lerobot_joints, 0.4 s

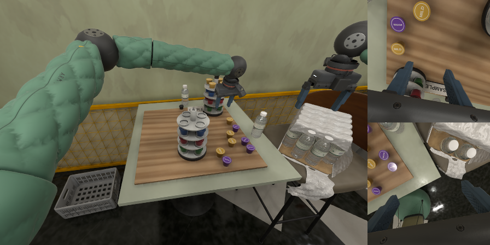R joints 101 67 -83 114 -80 104 -132, 670 -400 301, 0 0 -100, 0 -100 0, 110. L joints 106 14 -106 88 93 -79 -88, 840 -100 188, 21 8 -98, -34 94 0, 54. Torso joints 542. Base. Camera 150 7 566, 80 11 -59, 14 -99 -1
{"right_j1.pos": 100.9, "right_j2.pos": 67.5, "right_j3.pos": -83.0, "right_j4.pos": 113.7, "right_j5.pos": -79.6, "right_j6.pos": 103.7, "right_j7.pos": -132.3, "right_grip.pos": 100, "left_j1.pos": 106.4, "left_j2.pos": 14.0, "left_j3.pos": -106.0, "left_j4.pos": 87.9, "left_j5.pos": 93.1, "left_j6.pos": -79.3, "left_j7.pos": -87.6, "left_grip.pos": 49, "t1.pos": 541.8, "forward.pos": 0.0, "left.pos": 0.0, "turn_left.pos": 0.0}

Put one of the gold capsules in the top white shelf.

{"right_j1.pos": 100.8, "right_j2.pos": 67.5, "right_j3.pos": -83.0, "right_j4.pos": 113.7, "right_j5.pos": -79.6, "right_j6.pos": 103.7, "right_j7.pos": -132.3, "right_grip.pos": 100, "left_j1.pos": 100.6, "left_j2.pos": 8.3, "left_j3.pos": -107.8, "left_j4.pos": 78.6, "left_j5.pos": 86.7, "left_j6.pos": -71.7, "left_j7.pos": -101.7, "left_grip.pos": 49, "t1.pos": 542.4, "forward.pos": 0.0, "left.pos": 0.0, "turn_left.pos": 0.0}
